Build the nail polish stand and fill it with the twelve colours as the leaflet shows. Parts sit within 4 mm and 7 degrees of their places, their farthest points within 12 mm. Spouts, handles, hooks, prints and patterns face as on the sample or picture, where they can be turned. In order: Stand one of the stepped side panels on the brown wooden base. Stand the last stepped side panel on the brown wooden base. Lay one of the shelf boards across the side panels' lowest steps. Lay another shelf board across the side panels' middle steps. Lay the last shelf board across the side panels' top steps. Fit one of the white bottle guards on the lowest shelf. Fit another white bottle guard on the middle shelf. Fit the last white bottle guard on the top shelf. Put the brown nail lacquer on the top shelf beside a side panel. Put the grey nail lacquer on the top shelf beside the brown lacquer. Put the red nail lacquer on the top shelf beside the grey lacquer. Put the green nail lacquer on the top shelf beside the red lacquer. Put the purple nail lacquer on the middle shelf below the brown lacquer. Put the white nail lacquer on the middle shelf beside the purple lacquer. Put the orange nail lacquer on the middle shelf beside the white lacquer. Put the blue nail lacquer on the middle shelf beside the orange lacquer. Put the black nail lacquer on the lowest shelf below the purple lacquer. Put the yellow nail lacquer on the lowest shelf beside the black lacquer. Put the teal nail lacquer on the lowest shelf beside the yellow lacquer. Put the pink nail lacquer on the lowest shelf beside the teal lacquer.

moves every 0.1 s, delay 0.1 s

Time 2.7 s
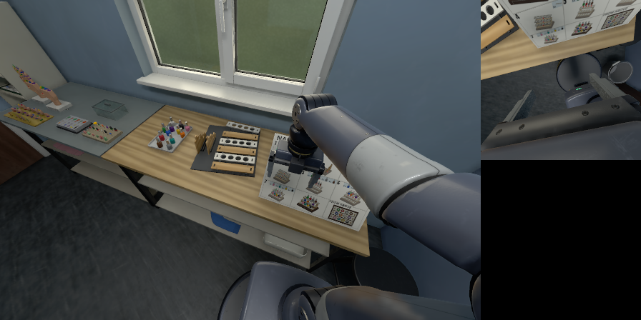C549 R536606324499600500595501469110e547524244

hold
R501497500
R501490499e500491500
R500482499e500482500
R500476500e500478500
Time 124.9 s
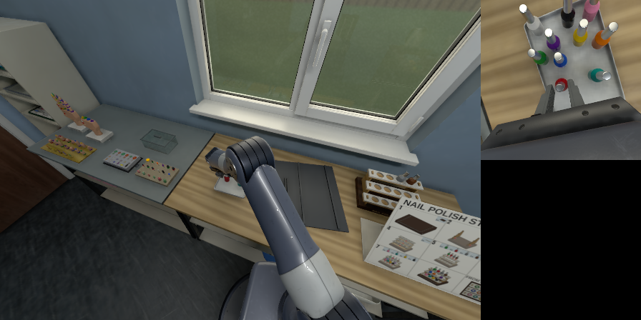C549 R480687388512594532594500465028e506575315

hold
hold
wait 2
R501497499501500500495
R501487499
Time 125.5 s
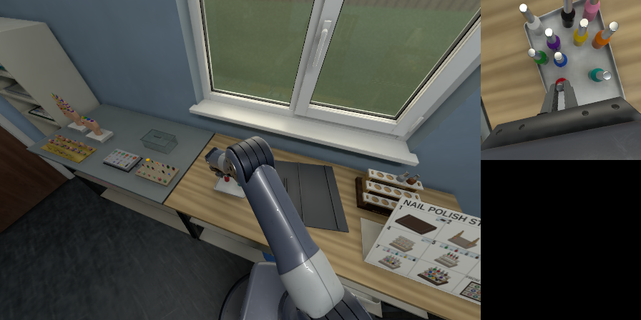C549 R480687388512594532594500465014e506575315

R502475499
R509462499
R518455498
R530458497
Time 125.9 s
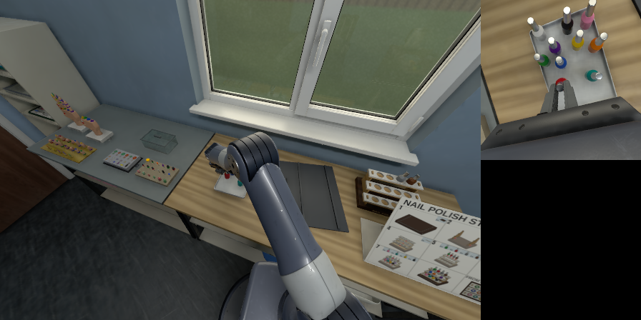C549 R483675388512594533594500465014e510564311

R542467495
R551478495
R555487495
R556493495
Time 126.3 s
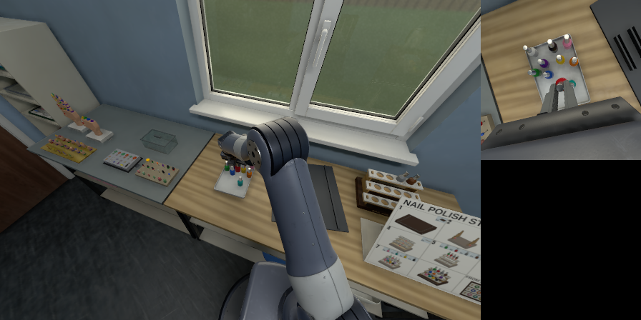C549 R498663387512594533594501465014e519555308

R557495495
R556496495
R556496494
R556495494
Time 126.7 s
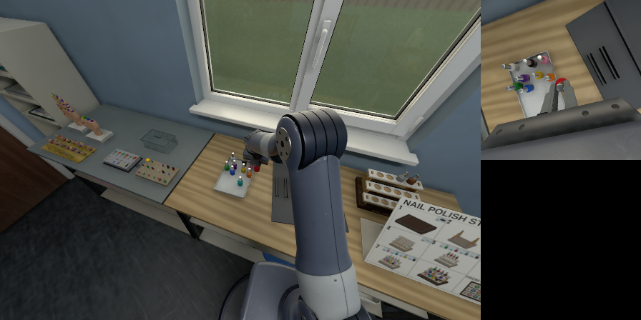C549 R523661386512594533594500466014e532549306

R556496495
R556496495
R557496494
R557495495500500500500
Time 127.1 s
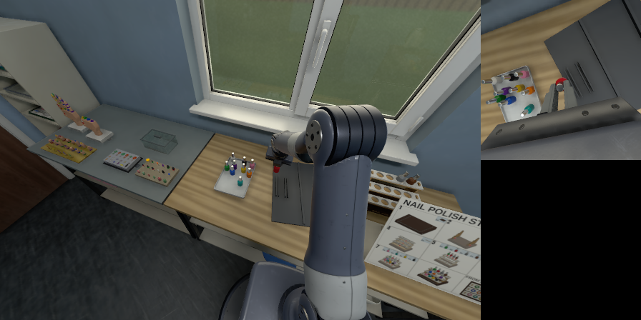C549 R547660384512594533594500466014e544545304

R556496495
R556496495
R556496495
R556496495
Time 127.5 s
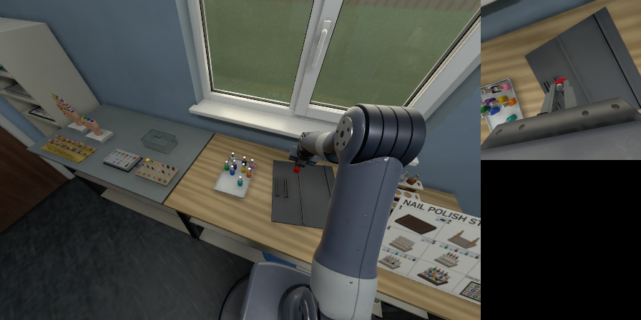C549 R575658382511594533594501466014e559545302

R557496494
R556496494
R555496495
R556496495
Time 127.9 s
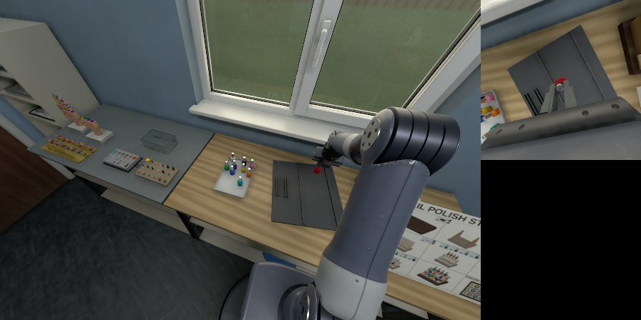C549 R599657381511594533594501466014e571547301

R556496495
R556496495
R556495495
R556496495
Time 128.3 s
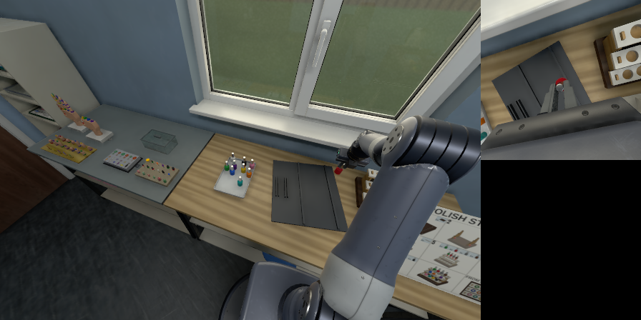C549 R621655379511594533594501466014e580551300

R556496495
R556496495
R556495495
R556496495
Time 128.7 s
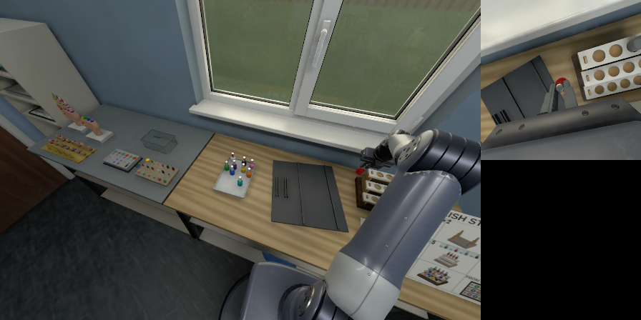C549 R645654378511594533594501466014e592559300

R554497495
R553499495
R550501496
R537504497
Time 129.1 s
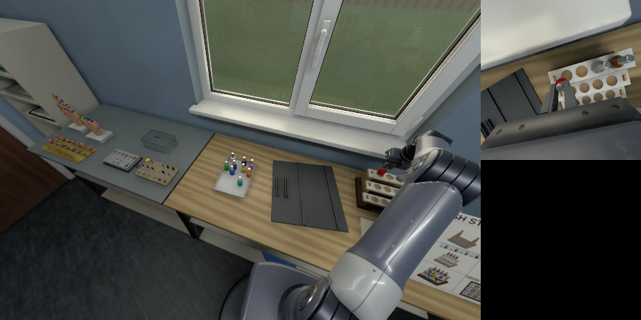C549 R672653376511594533594501466014e608578301

R523506498
R511503498
hold
hold
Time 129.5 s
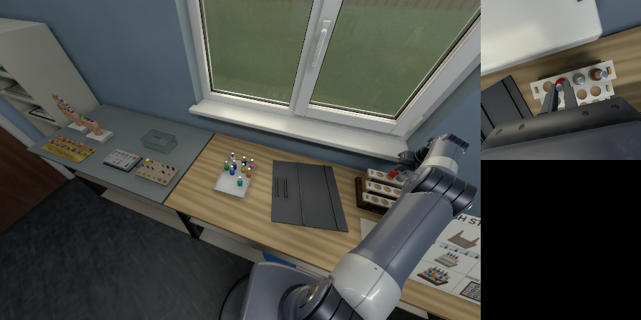C549 R681656375511594533594501466014e612585301

hold
hold
R499499500
R499502500
R499507499
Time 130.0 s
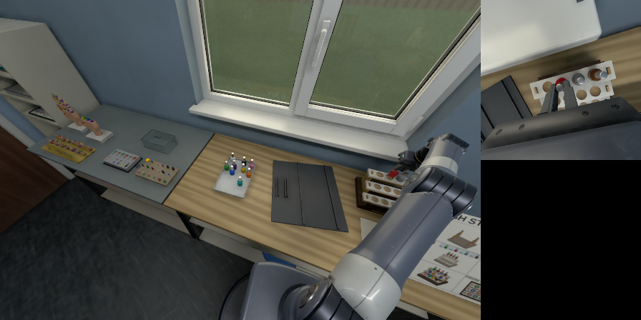C549 R681656375511594533594500466014e612585301

R499511499
R499511499
R499508499
hold
